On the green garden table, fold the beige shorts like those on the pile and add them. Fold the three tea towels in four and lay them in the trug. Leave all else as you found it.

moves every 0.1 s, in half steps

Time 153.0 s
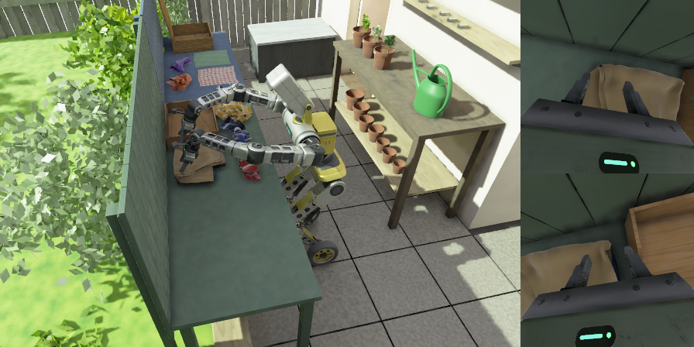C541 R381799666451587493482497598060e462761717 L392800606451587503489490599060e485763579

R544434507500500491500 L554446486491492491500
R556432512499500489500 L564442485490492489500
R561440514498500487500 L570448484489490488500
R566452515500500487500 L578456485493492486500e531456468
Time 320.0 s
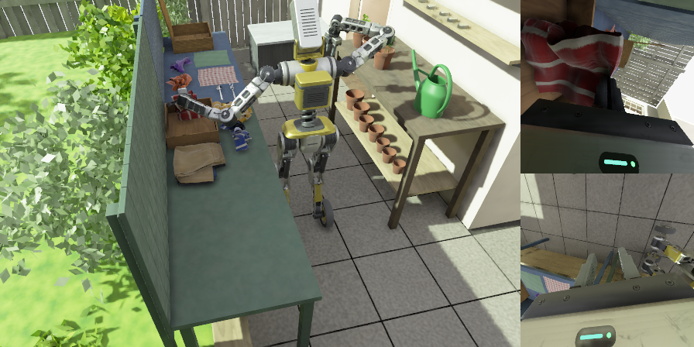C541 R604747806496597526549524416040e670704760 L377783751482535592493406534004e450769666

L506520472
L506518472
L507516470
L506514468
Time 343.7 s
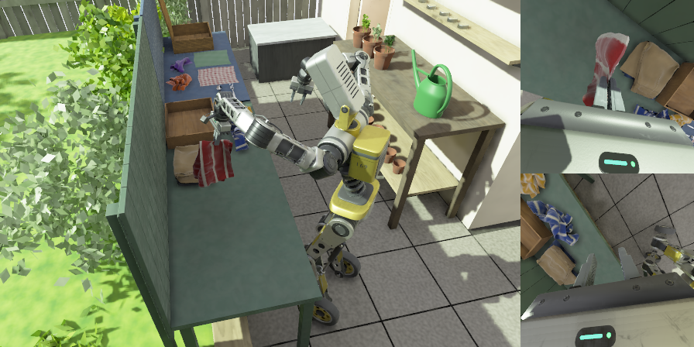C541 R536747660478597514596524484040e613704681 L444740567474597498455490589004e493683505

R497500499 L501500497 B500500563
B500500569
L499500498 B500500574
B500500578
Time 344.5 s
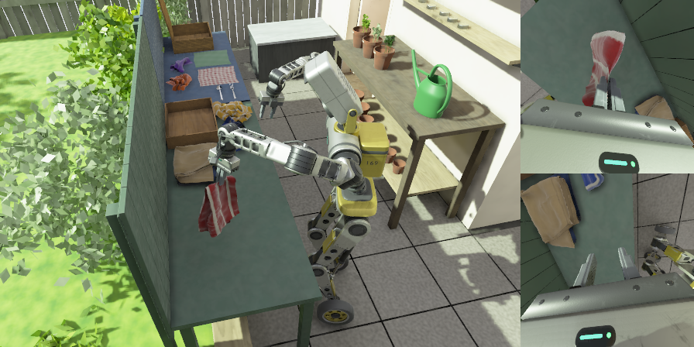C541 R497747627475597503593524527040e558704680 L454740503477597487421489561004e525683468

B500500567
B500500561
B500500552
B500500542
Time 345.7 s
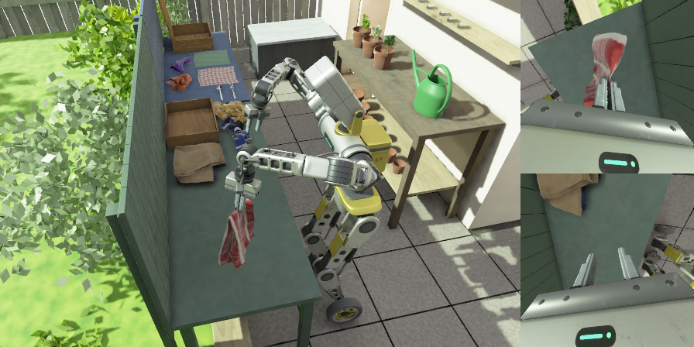C541 R483747602475597497584524549040e528704668 L471740471481597482409490539004e549683456

hold
hold
hold
hold
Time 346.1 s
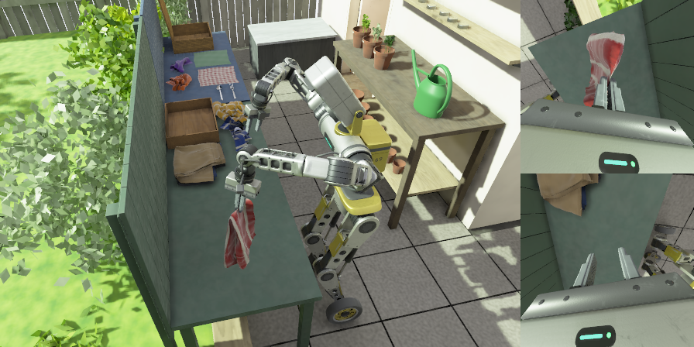C541 R483747602475597497584524549040e528704668 L471740471481597482409490539004e549683456

hold
hold
hold
hold
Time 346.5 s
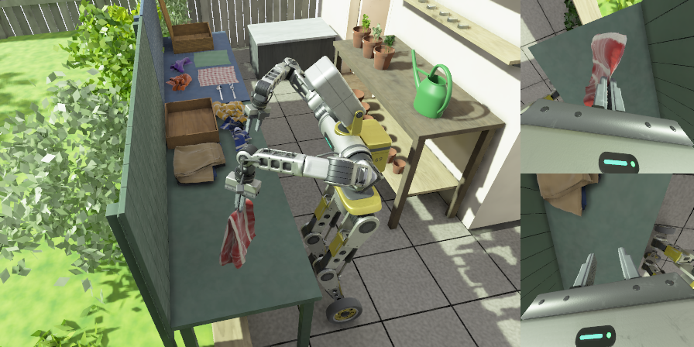C541 R483747602475597497584524549040e528704668 L471740471481597482409490539004e549683456

hold
R503502496495504498505
R503504492488508495500
R503506485480514492500
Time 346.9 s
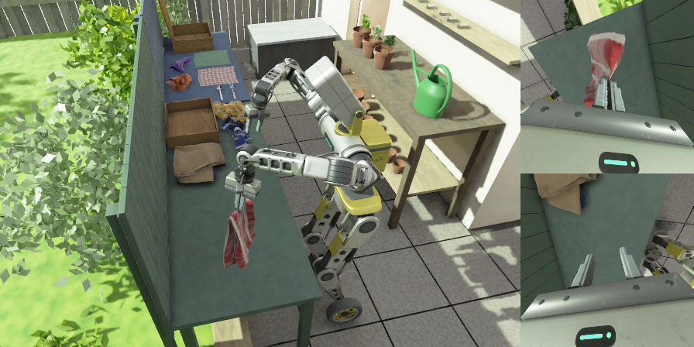C541 R483748601476597493585524546045e528705668 L471740471481597482409490539004e549683456

R505508479475518490500
R507510474474520489500
R507512470474518489500
R508512467472518490500
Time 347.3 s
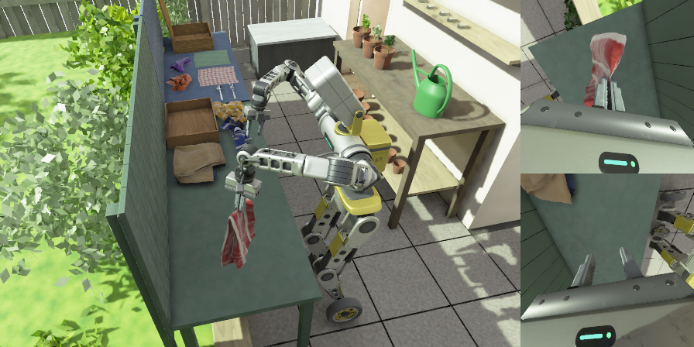C541 R484750596482596478593524529045e529708670 L471740471481597482409490539004e549683456

R507514465472520490500
R506514463474520489500
R505516461474518489500
R507516461472518490500
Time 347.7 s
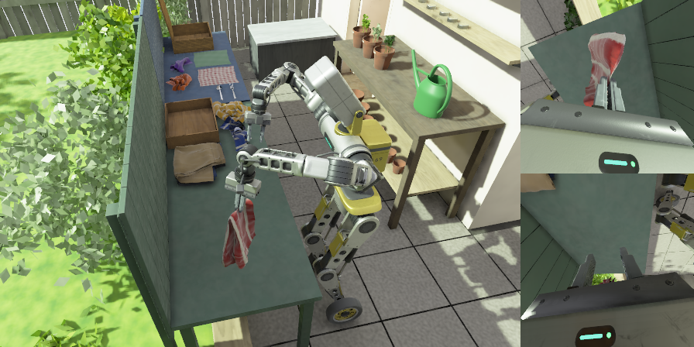C541 R485753588485591462597520510045e529711671 L471740471481597482409490539004e549683456

R508516458472518490500
R507516456474518489500e499508503
R506518454474520489500e498506501
R506518454472520490500e498508501
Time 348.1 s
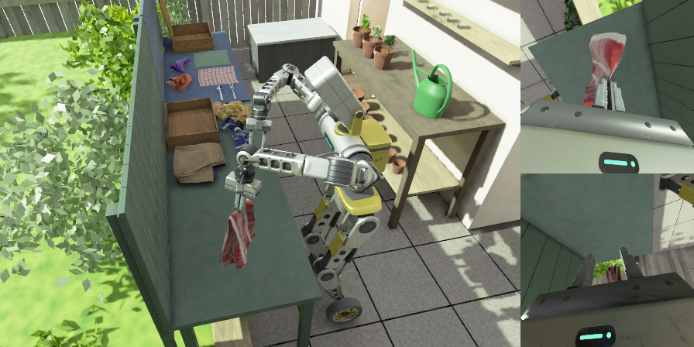C541 R487756578486583446599512493045e529714672 L471740471481597482409490539004e549683456

R506518454472518490500
R505518453472518490500
R506520450473518491500
R504524442474516498500
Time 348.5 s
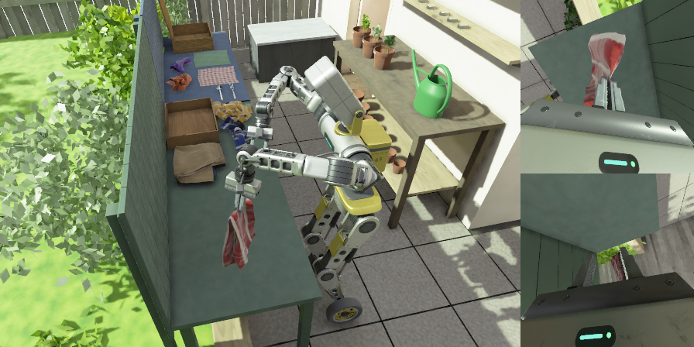C541 R488761568483572432597502477045e526716671 L471740471481597482409490539004e549683456

R502528434473512505500
R503528431475508508500
R505528432477506507500e455534469
R505528432477504507500e454562467
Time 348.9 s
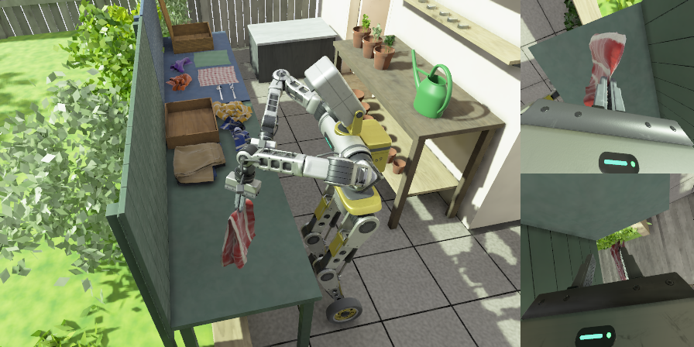C541 R489767553475558422596501471045e518719665 L471740471481597482409490539004e549683456

R503528431477506507500
R501528432479508507500
R501528432480508508500
R499528433480506508500e487620453
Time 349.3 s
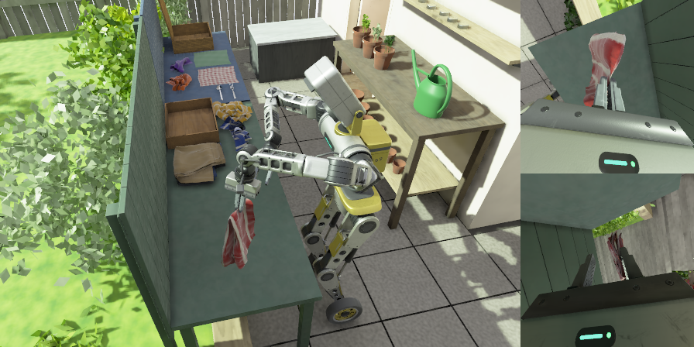C541 R490773538470543415594501467045e510739656 L471740471481597482409490539004e549683456

R497528434481506507500e501626450
R499524446485506506500e513612455
R500516462488506504500e524594463
R499510480e520560478
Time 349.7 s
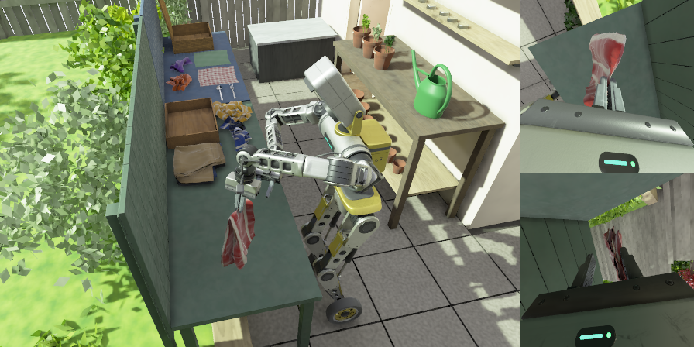C541 R490778526465532412593500463045e512763647 L471740471481597482409490539004e549683456

R499504494
hold
hold
hold
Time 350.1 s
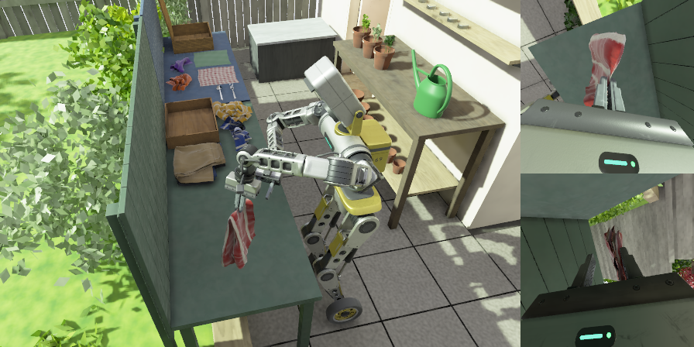C541 R490778525465531412593500463045e513766646 L471740471481597482409490539004e549683456

R503500489498500501489
R505500475e505528475
R507502461498500501500e509546457
R507504452498500501500e513556446
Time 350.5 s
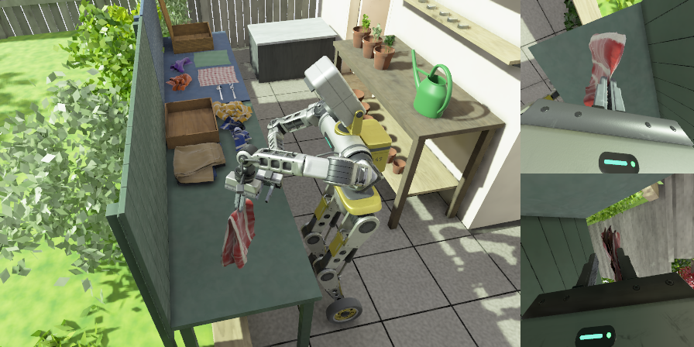C541 R491779519464530411593500463034e514771641 L471740471481597482409489539004e549683456

R506506445496500502500e518558439
R503506445496500502500e522554437
R501508445496500502500e526550437
R498508447e526544437
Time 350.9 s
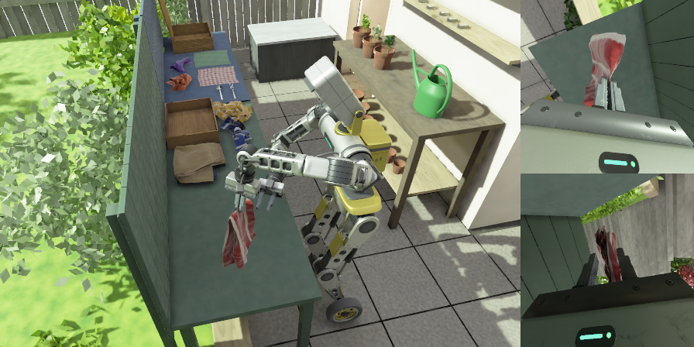C541 R492780507464527411593500463034e518783627 L471740471481597482409490539004e549683456

R495508446496500502500e524536438
R492510446e521528440
R487512448e512516444
R482512453e500504453
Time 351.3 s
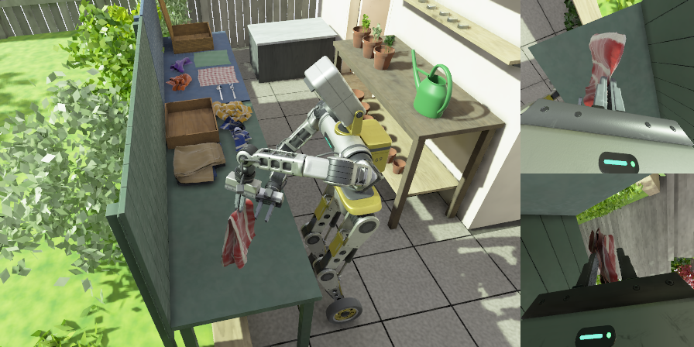C541 R489782496464526410593500463034e522789614 L471740471481597482409490539004e549683456

R483510464e495498464
R486508473e494496476
R493504486e496498488
Re500500496
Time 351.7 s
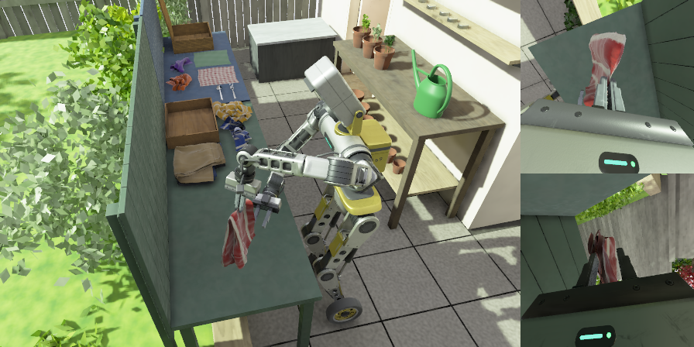C541 R487784491464526410593500463034e521788608 L471740471481597482409490539004e549683456

hold
hold
R497502495500500500496
R495504487
R491506478
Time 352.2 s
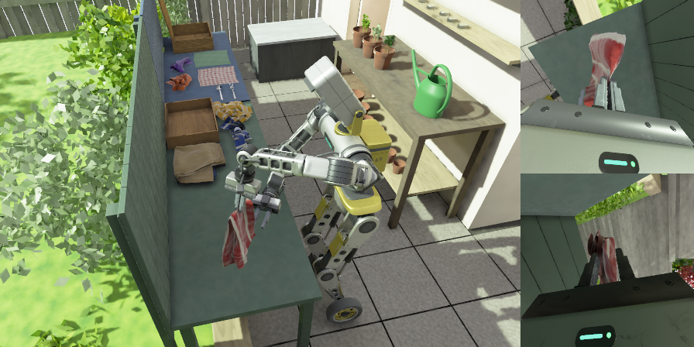C541 R486784489464526410593500463030e521788607 L471740471481597482409490539004e549683456

R488510472
R489510470
R490508471
R491506478
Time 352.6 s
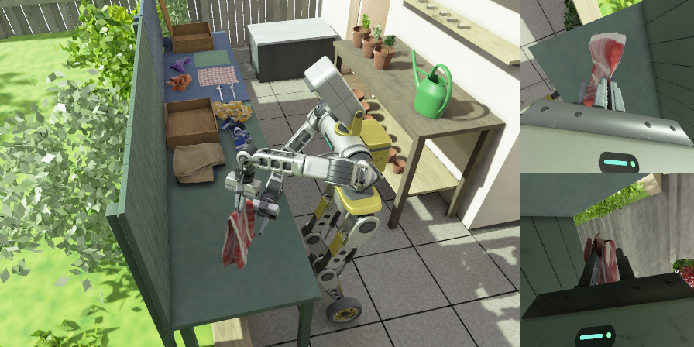C541 R484786483464526410593500463030e520787601 L471740471481597482409490539004e549683456

R494506483
hold
hold
R500500500
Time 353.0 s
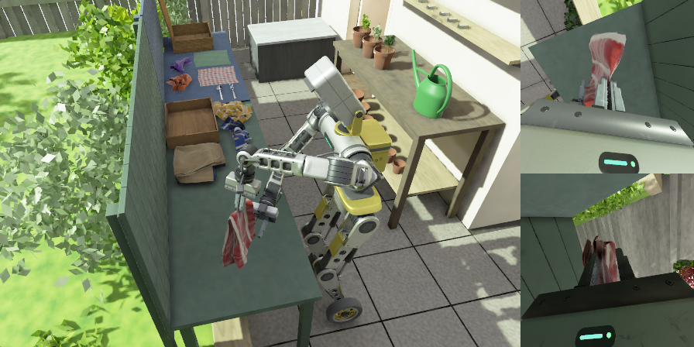C541 R483787481464526410593500463030e520787599 L471740471481597482409490539004e549683456

R500500500499502498485
hold
R500500500500500500500
hold
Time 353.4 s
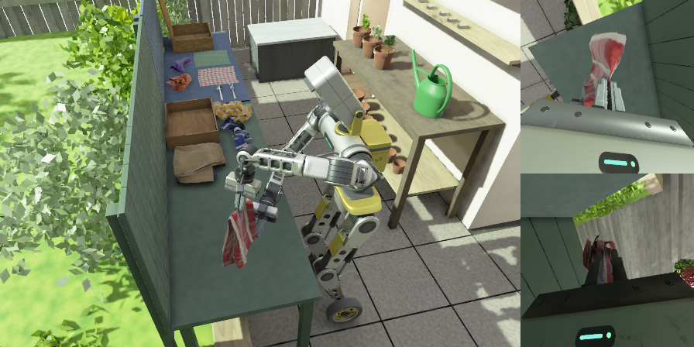C541 R483787481464526410593500462015e521787599 L471740471481597482409490539004e549683456

R500500500500500500485
R500500500
hold
hold
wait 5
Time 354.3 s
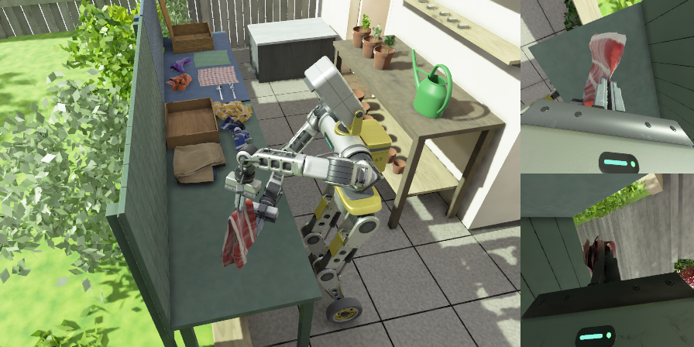C541 R483787481464526410593500462002e521787599 L471740471481597482409490539004e549683456

R502498513 L500500500500500500540
R503496528502500499500 L500500500500500500540
R505490545504502498500e492500540 L500500500500500500527
R504486556504502500500
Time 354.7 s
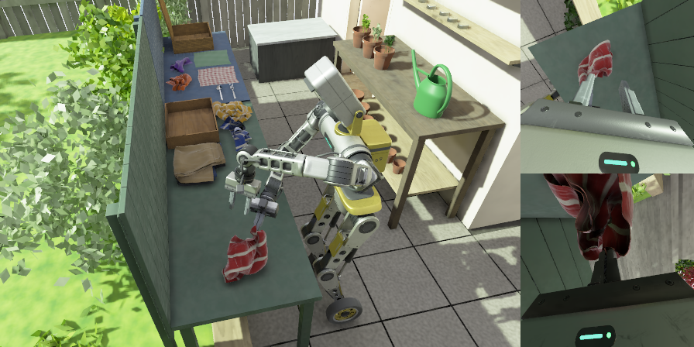C541 R484785488463527411592500462002e520787604 L471740471481597482409490539045e549683456

R502482560504502500500
R499478559505504497500
R493474556505506497500
R486470552505510497500
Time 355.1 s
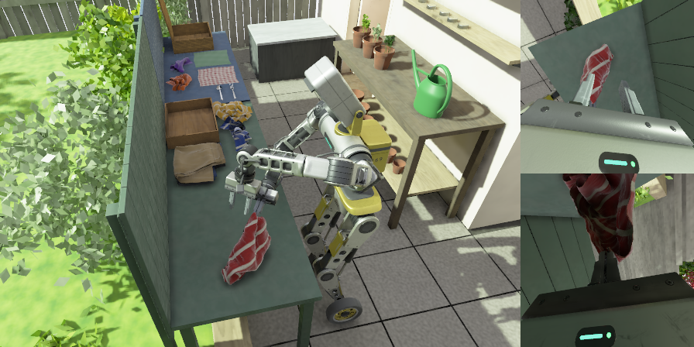C541 R483780501460531414591500458002e519786614 L471740471481597482409489539045e549683456

R483466549505514497500 L502500499
R480462549505516497500 L504500498e502506490
R481460546504518495500 L505500493e503512485
R482458543504518495500 L508502489e505512484
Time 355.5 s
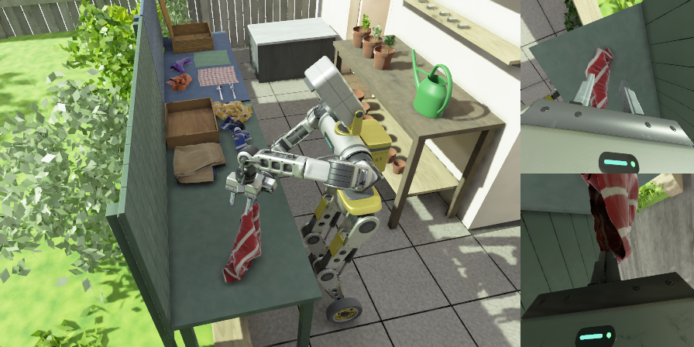C541 R479772511451536420585499448002e518785618 L472740470481597482409490539045e550685454

R483456542505516497500 L511500487e509512482
R483452540504516498500 L513498486e512512480
R484452540504516498500 L516500483e514514479
R485450537505516497500 L517502480e516514478
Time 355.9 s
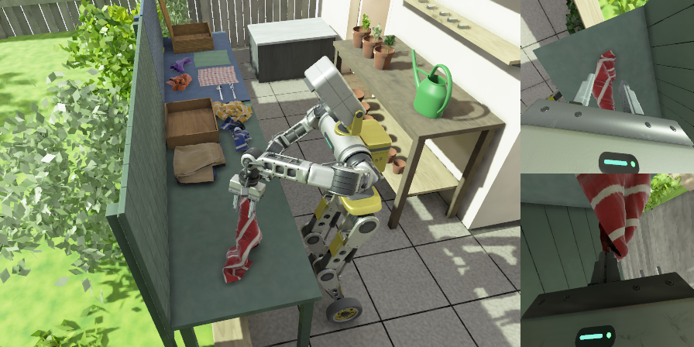C541 R476762520443539428579500438002e514782619 L475740467481597482409489539045e552687450

R485450537505516497500 L517500480e517510480
R484448535505518497500 L517500480
R484448535504520495500 L519500479
R483448533503522496500 L519500479
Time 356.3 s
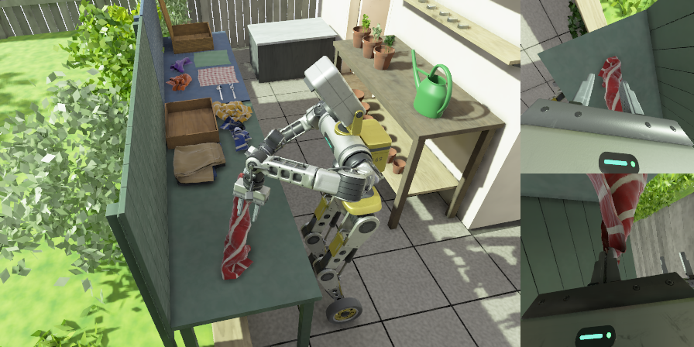C541 R472751528435543437570500428002e509776617 L479740463481597482409489539045e556689446

R481448532503524496500e470462482 L517500480
R480448531502524495500e463446490 L517500480
R479448529502522495500e458430501 L515500481
R476446528503522496500e459420508 L514500484
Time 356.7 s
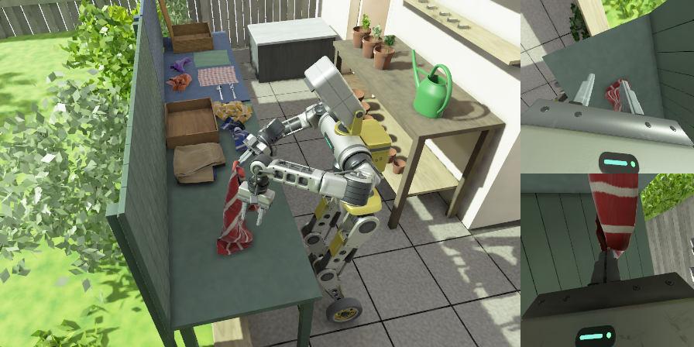C541 R468739534427546450556499417002e501764615 L483740459481597482409489539045e560690443

R476446528503524496500e463414508 L511500487
R477446525503524496500e469410509 L510500488
R477446525503522496500e476410510 L507500492
R474446524503522496500e482410509 L504500495
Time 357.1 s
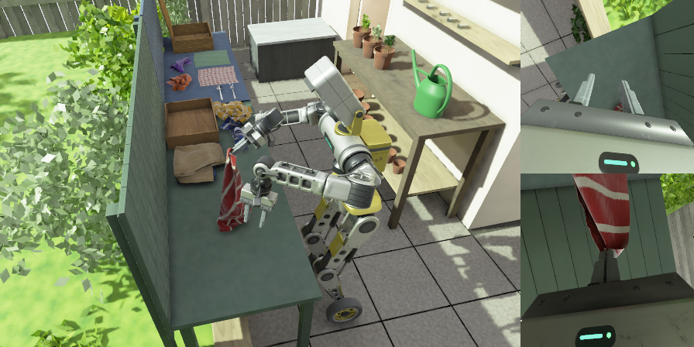C541 R463728540421549464541500409002e495745617 L484740456481597482409489539045e562691441

R476446524503524496500e488408504
R476444524502524495500e492410502
R477444521502526495500e499412498
R479448520503526496500e504416495 L500500500
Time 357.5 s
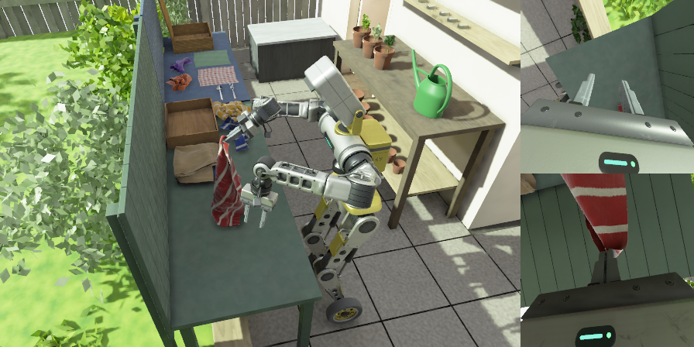C541 R457716545417553480523500403002e493726617 L485740456481597482409490539045e562691441

R482450518501526497500e509422491
R483454515499528498500e511428487
R483458515499528498500e513436482
R485458514501526497500e515442481
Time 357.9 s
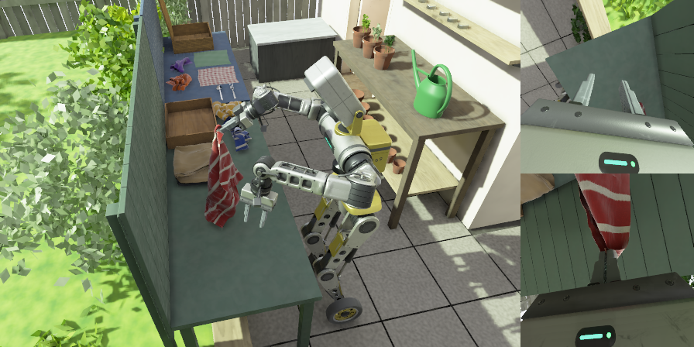C541 R454706548416554497503500400002e495710615 L485740456481597482409489539045e562691441

R485460514501526497500e517444480
R487460514500528500500e520444478
R487462514500528500500e522446477
R488462511499526498500e524450472
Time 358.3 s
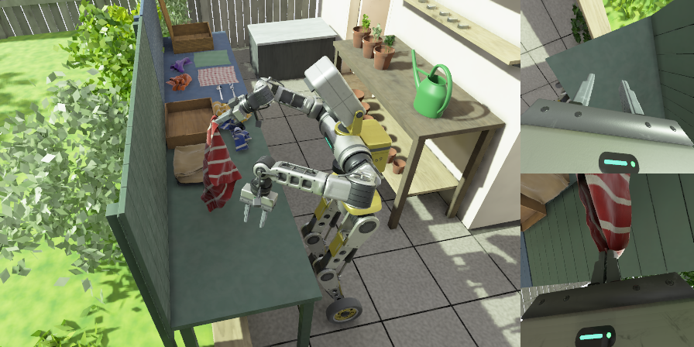C541 R451698551418555514483500401002e500698610 L485740456481597482409490539045e562691441

R488464511499526498500e525452469
R488466511499526498500e527456466
R488466508499528498500e530460462
R490468507499526498500e529464456
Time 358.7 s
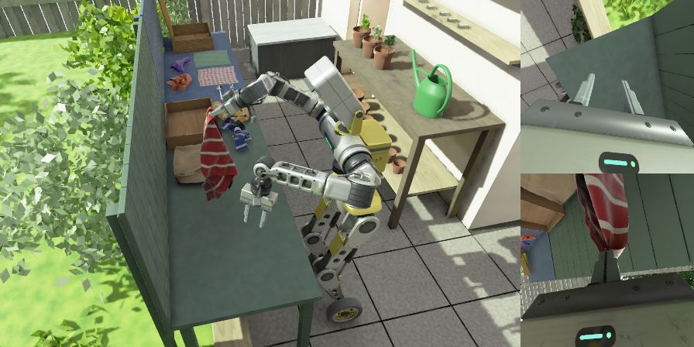C541 R448690553423557530464500407002e505689602 L485740456481597482409490539045e562691441

R493474504502522499500e525474460
R496482502500516500500e518484470
Re510492484
R500498500500502500500
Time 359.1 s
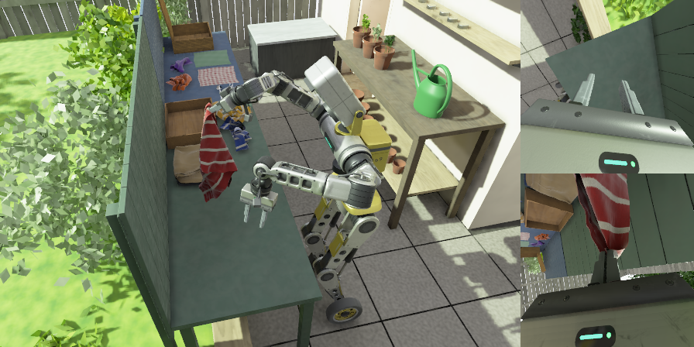C541 R447687554427557537455500411002e509684596 L485740456481597482409490539045e562691441

hold
hold
hold
hold
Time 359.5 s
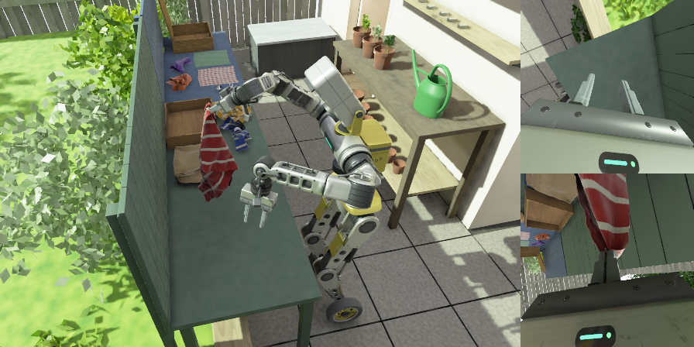C541 R447687554427557537455500411002e510684596 L485740456481597482409489539045e562691441

hold
hold
hold
hold
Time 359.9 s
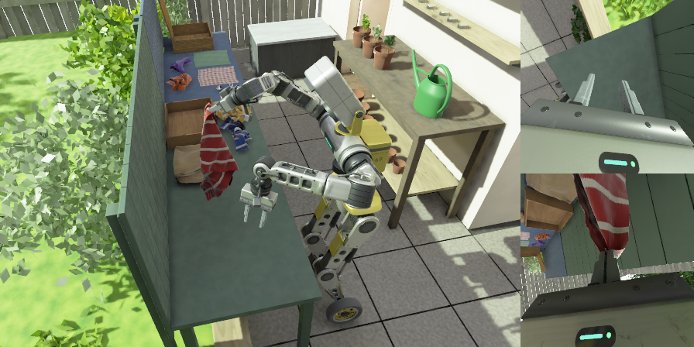C541 R447687554427557537455500411002e510684596 L485740456481597482409489539045e562691441

hold
hold
hold
hold
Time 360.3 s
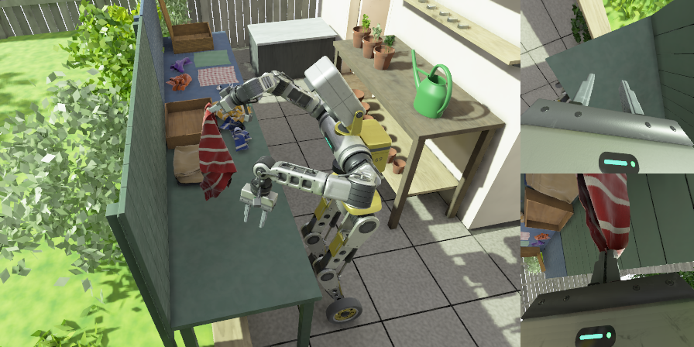C541 R447687554427557537455500411002e510684596 L485740456481597482409490539045e562691441

hold
hold
hold
L501500497
L504500491500498500500
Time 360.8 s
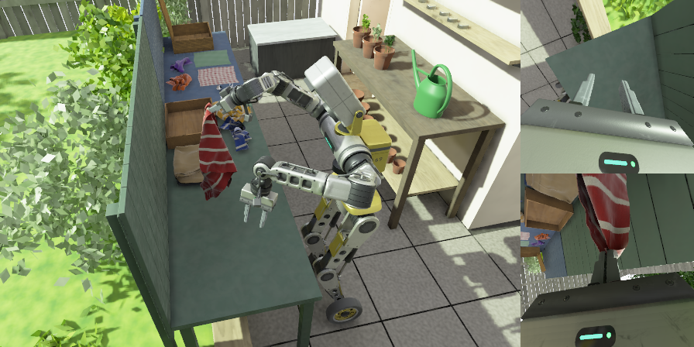C541 R447687554427557537455500411002e510684596 L485740456481597482409490539045e563691441

L507498483498496501500
L511498474497494504500
L516498465497492504500e525500492
L518498457497490504500e531498491
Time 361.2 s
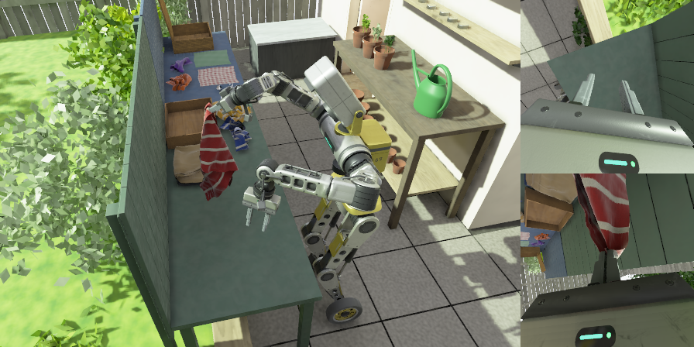C541 R447687554427557537455500411002e510685596 L487739451480596480407488535045e566692439

L524498451498490505500e537502488
L529500447500488504500e541508483
L533504442500486504500e544512484
L536510439500486504500e547516482
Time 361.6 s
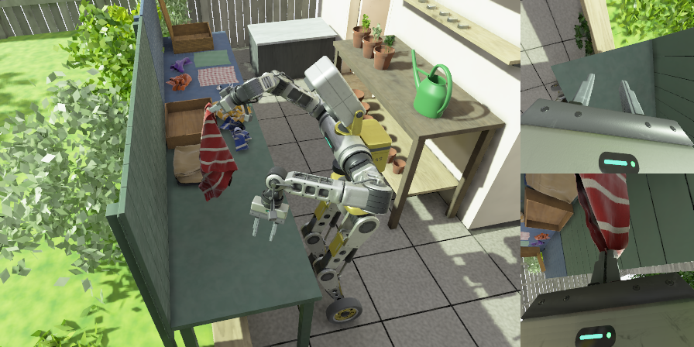C541 R447687554427557537455500411002e510684596 L493740439479595478405485527045e575693436

L540516439500486504500e549522482
L542522442503486505500e551528481
L543530449505486504500e552534482
L542538454507488505500e547540482
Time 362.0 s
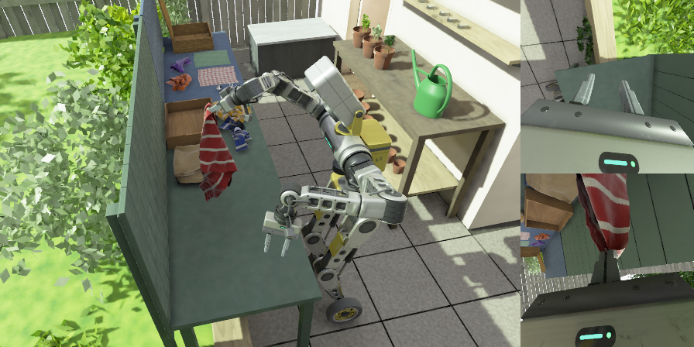C541 R447687554427557537455500411002e509684596 L502744427477595477403481517045e586700432

L538546465507490505500e545546483
L532554475509494504500e538558483
L523564488512496505500e530564484
L513570503512500505500e522566486
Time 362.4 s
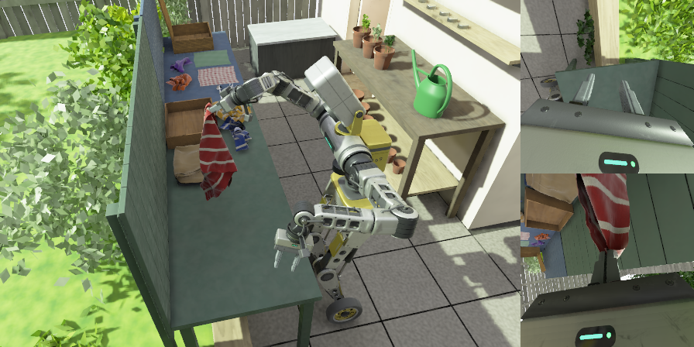C541 R447687554427557537455500411002e510685596 L509756421474595483404476510045e595712428

L501572520512504505500e514572488
L489574535513510507500e497574490
L476572553513514507500
L464566570511518508500e475572495
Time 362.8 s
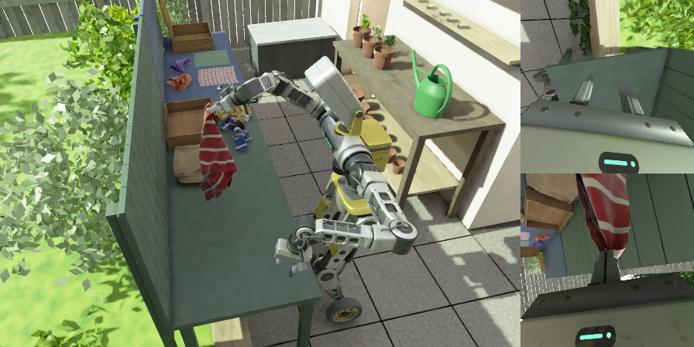C541 R447687554427557537455500411002e510684596 L506771428469595494406470514045e595727426

L456558585511522508500e463572499
L446544600507528510500e452566502
L441534613505532511500e440554506
L442522624504536512500e433544510
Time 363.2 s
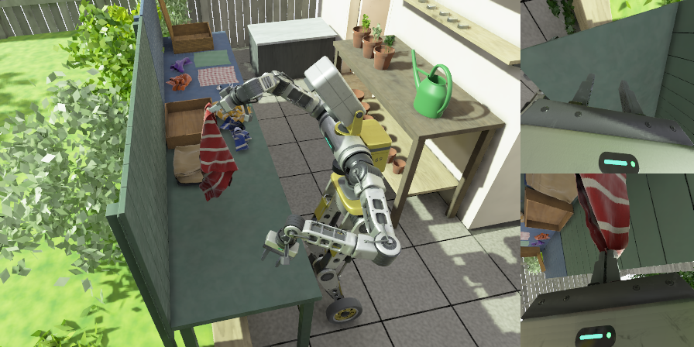C541 R447687554427557537455500411002e510684596 L495782450462592506412462530045e585742427

L445510629500538513500e428532512
L451500633497540515500e423524517
L457492635493540517500e420508519
L465488633490542516500e419498522
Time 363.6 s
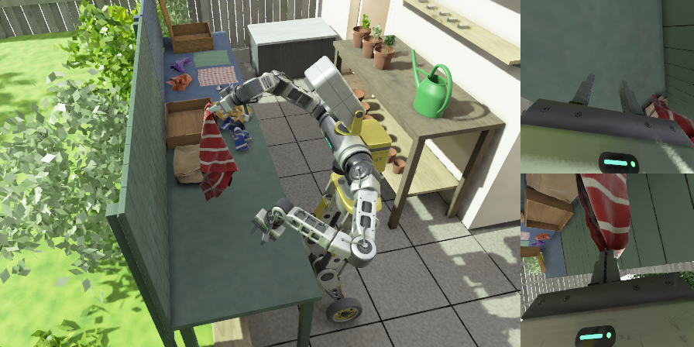C541 R447687554427557537455500411002e510684596 L485783478456588516430455555045e568747430

L475482626489542517500e421490525
L484480618486540516500e427480524
L493480609484540517500e428472530
L498482600481538516500e434468529
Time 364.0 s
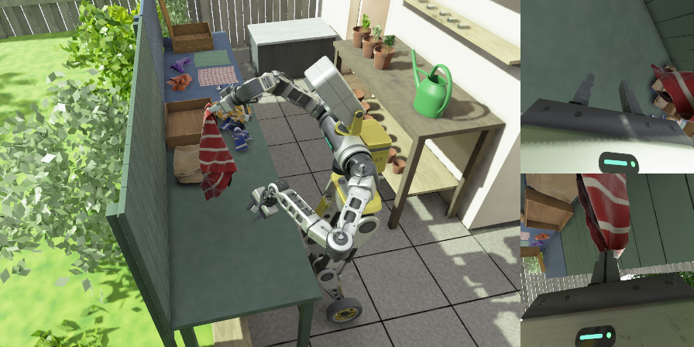C541 R447687554427557537455500411002e510684596 L481779504451585521456455578045e551743436

L503486589481536516500e441464530
L508488577481534516500e448458531
L512492566480532515500e455456530
L513494556480528513500e460454527
